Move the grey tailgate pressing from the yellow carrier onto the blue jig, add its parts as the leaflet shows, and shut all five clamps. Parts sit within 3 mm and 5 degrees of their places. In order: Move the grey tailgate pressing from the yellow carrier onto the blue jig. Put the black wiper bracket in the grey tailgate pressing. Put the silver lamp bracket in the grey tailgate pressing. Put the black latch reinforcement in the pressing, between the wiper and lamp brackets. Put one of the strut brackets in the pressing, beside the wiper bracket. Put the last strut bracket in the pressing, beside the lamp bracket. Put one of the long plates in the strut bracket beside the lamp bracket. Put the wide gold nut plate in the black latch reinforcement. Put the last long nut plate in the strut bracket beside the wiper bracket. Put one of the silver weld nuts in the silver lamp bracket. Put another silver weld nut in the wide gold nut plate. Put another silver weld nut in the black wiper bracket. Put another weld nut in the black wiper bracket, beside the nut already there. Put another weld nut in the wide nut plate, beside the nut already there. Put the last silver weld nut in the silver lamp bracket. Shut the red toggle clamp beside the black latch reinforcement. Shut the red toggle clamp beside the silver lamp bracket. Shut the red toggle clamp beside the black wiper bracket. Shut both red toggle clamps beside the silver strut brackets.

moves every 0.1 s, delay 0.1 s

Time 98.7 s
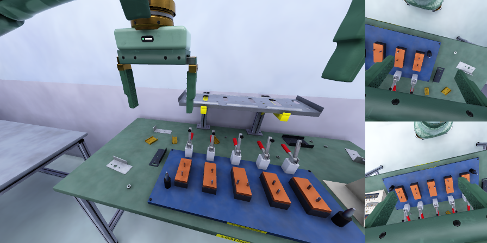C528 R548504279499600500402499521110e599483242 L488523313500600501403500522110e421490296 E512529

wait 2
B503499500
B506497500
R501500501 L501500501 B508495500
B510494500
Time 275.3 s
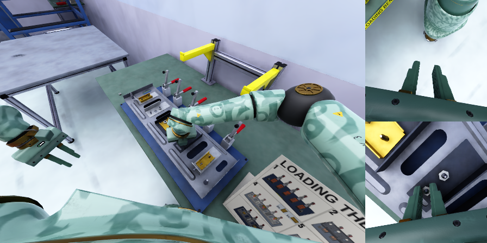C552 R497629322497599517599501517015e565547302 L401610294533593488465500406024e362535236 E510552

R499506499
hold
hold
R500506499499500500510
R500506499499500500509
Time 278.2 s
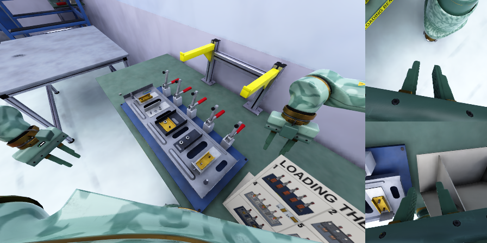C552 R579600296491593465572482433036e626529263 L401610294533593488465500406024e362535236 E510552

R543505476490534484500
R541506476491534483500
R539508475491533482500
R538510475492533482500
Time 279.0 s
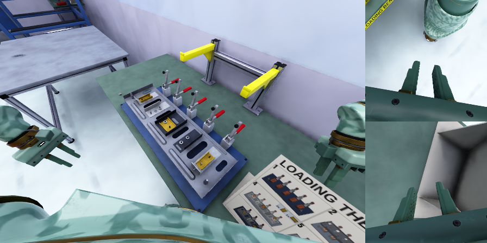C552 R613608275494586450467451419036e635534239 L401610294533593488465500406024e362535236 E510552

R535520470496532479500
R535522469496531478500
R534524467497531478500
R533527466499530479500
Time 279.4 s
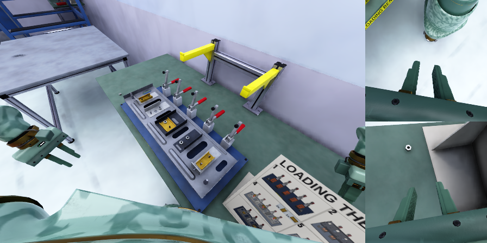C552 R628617261496584447420465451036e637539228 L401610294533593488465500406024e362535236 E510552

R531530466500528480500
R529531466501526481500
R524529469502521484500
R518524475503515489500
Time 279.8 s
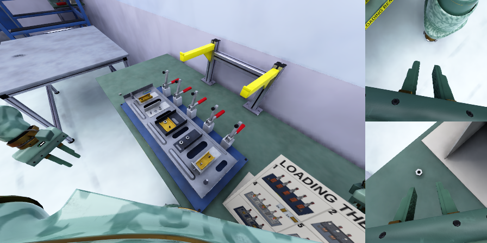C552 R641630246498585448401491490036e637541218 L401610294533593488465500406024e362535236 E510552

R511515485502509493500
R504506494501504497500
hold
hold
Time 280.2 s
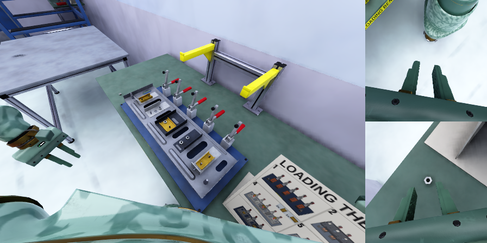C552 R645636241499586450400500502036e636542215 L401610294533593488465500406024e362535236 E510552

hold
hold
hold
R501499500
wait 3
R497506496500494500500
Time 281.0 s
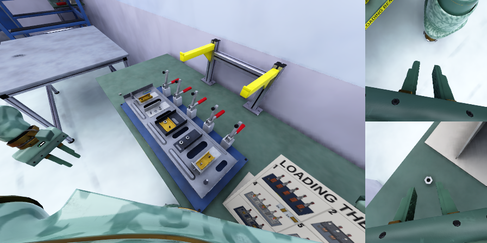C552 R645636241499587450400500501036e636542214 L401610294533593488465500406024e362535236 E510552

R495512492500489500500
R497517489500492500500
R500520488
R501517490
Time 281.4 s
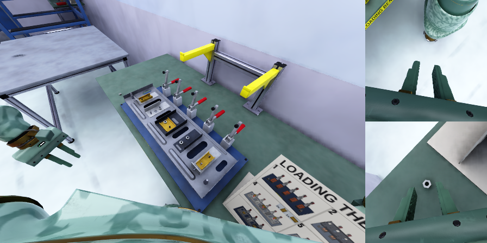C552 R644640238505586450400500491036e636542215 L401610294533593488465500406024e362535236 E510552

R500511493
R500505497
hold
hold
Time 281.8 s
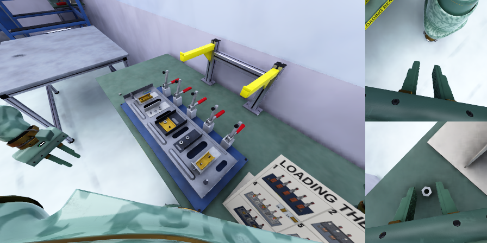C552 R644646235505586450400500491036e636543217 L401610294533593488465500406024e362535236 E510552

R500500500500500500464
hold
hold
hold
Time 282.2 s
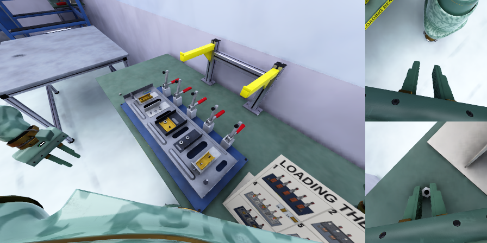C552 R644646235505586450400500491015e636543217 L401610294533593488465500406024e362535236 E510552

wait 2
R500496501
R499492504
R498488507
R498483510
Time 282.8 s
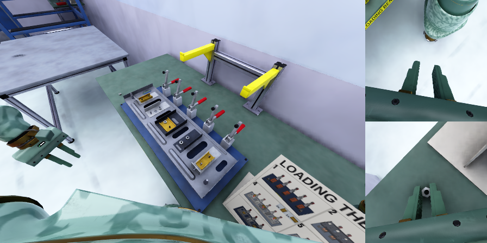C552 R644644236505587450400500491015e636543216 L401610294533593488465500406024e362535236 E510552

R493474515500499501500
R486466519501497502500
R480462523502492503500
R476461526503487505500
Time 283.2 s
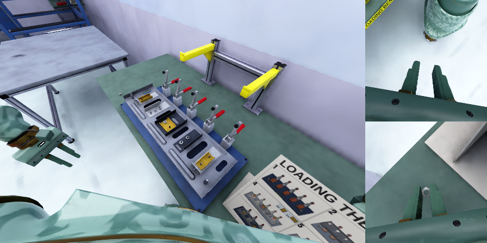C552 R641633242505587451401499488015e636542212 L401610294533593488465500406024e362535236 E510552

R472462529503483506500
R470464530503481506500
R468467531504480505500
R466470532505478505500
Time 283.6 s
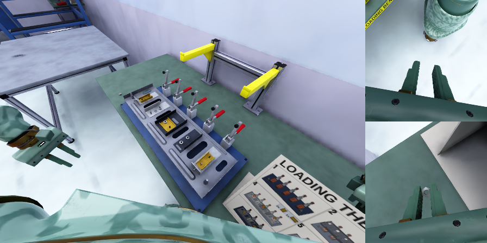C552 R630617255509590458407493464015e636540212 L401610294533593488465500406024e362535236 E510552

R464473533505476505500
R463475533505475505500
R462478534505474505500
R461480535505474504500
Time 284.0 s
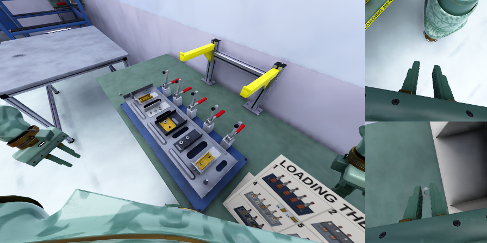C552 R614604269516594470426492433015e637539223 L401610294533593488465500406024e362535236 E510552

R459483535505473503500
R458486535506471503500e492489545
R457489535506470503500
R456492535506470502500
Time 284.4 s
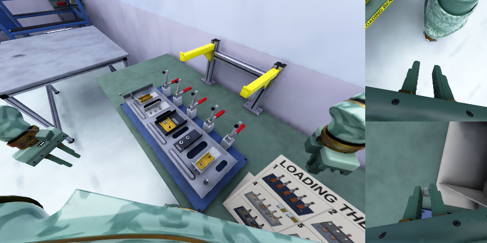C552 R597597284521597485460495408015e635535242 L401610294533594488465500406024e362535236 E510552

R455495535506470501500
R454497535507469501500
R453499534507469500500
R452501533506469499500
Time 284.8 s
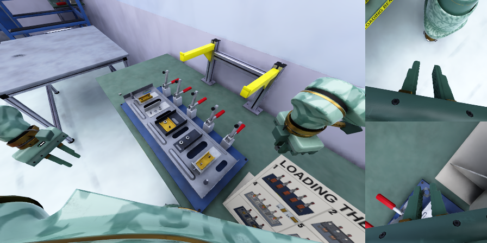C552 R577594300522597504505503400015e627532262 L401610294533594488465500406024e362535236 E510552

R452503532506470499500
R451505531506470498500
R451507530506470498500e465499533
R451509529507470497500e466500529
